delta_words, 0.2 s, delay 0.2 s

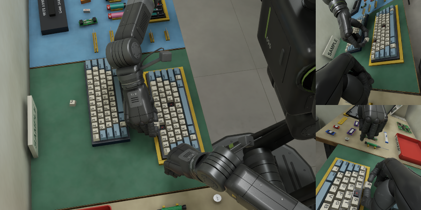R -13 1062 679, 33 94 0, 0 0 -100, 5, tips 17 32 107, 18 60 108, 7 43 72, -10 41 64, -21 40 58. L 62 1040 531, 0 100 1, 64 0 -77, 0, tips 21 -44 80, 17 -47 124, 6 -44 74, -10 -40 66, -23 -39 60. Base. Camera 1115, -1 82 58, 100 1 0

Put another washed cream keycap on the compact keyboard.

R right 17 down 9 away 15 ccw 9 tipright 1 close 2t500501499i500499500m500500500r500500500l500500500 L right 0t500500500i500500500m500500500r500500500l500500500 B500500500
